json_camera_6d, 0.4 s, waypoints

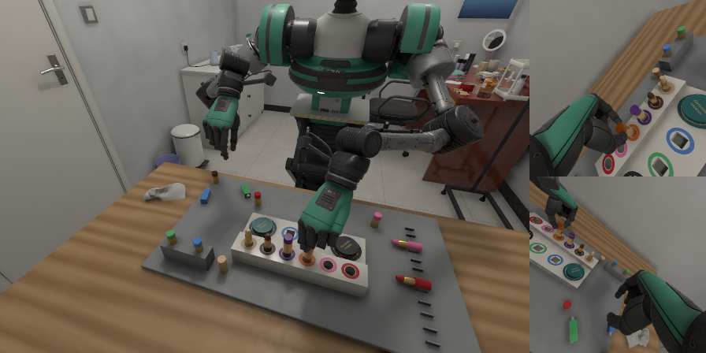R -95 -68 642, 0 81 59, -31 56 -77, 18, tips 15 24 124, 15 70 125, 6 43 75, -10 40 66, -21 39 59. L 95 137 498, 0 81 59, 62 -47 63, 7, tips 16 -32 124, 16 -62 126, 6 -45 63, -10 -42 56, -22 -41 51. Base. Camera 1292, 0 -81 -59
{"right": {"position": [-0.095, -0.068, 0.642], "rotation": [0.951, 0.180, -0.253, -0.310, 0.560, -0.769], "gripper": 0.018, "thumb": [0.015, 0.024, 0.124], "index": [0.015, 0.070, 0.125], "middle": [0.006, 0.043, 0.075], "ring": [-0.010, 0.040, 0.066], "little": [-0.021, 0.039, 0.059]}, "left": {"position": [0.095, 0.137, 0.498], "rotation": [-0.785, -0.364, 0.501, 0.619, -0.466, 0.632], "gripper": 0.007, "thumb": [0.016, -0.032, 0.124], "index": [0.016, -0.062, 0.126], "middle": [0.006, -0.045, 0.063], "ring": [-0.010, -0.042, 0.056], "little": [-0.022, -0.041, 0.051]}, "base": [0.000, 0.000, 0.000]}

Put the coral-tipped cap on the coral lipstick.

{"right": {"position": [-0.095, -0.068, 0.642], "rotation": [0.951, 0.180, -0.253, -0.310, 0.560, -0.768], "gripper": 0.018, "thumb": [0.015, 0.024, 0.124], "index": [0.015, 0.070, 0.125], "middle": [0.006, 0.043, 0.075], "ring": [-0.010, 0.040, 0.067], "little": [-0.021, 0.039, 0.059]}, "left": {"position": [0.095, 0.138, 0.498], "rotation": [-0.785, -0.364, 0.501, 0.619, -0.467, 0.632], "gripper": 0.011, "thumb": [0.016, -0.028, 0.124], "index": [0.016, -0.064, 0.126], "middle": [0.006, -0.045, 0.063], "ring": [-0.010, -0.043, 0.056], "little": [-0.021, -0.041, 0.051]}, "base": [0.000, 0.000, 0.000]}
